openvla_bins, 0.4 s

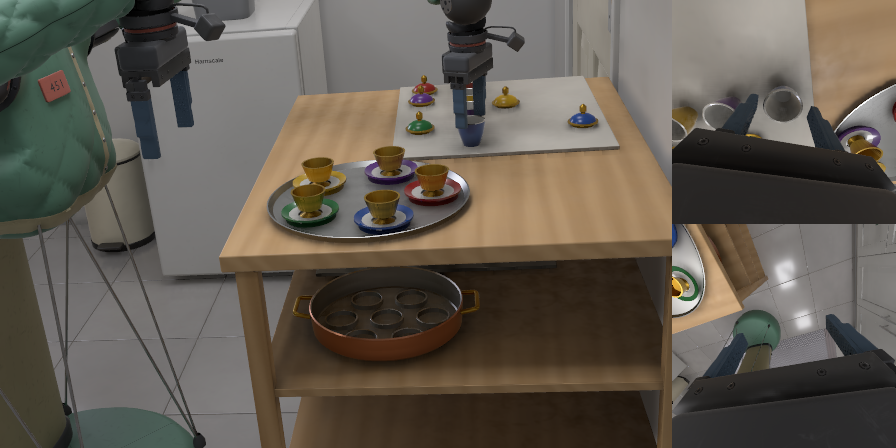R -209 -114 1192, 9 91 40, -20 41 -89, 110. L 242 -196 1724, 9 91 40, -51 39 -77, 69. Base. Camera 594, -9 -91 -40

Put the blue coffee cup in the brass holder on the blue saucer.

128 128 128 128 128 128 255 129 135 131 128 128 128 161 128 128 128
